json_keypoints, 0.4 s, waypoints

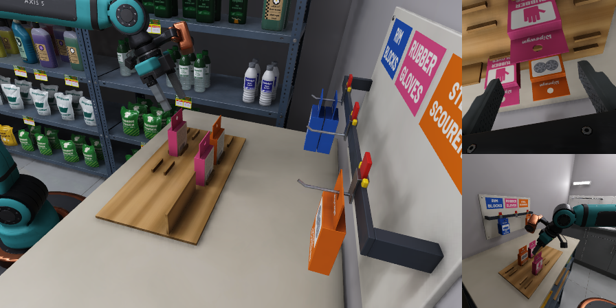R 595 -42 173, 43 -18 -88, 38 92 0, 84. Camera 643 -777 481, 14 82 -55, 99 -12 6
{"arm": {"points": [542.5, -20.1, 278.5, 574.8, -90.0, 172.9, 614.3, 5.8, 172.4]}}

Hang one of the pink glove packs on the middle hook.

{"arm": {"points": [518.5, -6.4, 273.4, 550.3, -75.9, 167.3, 589.8, 20.0, 167.0]}}
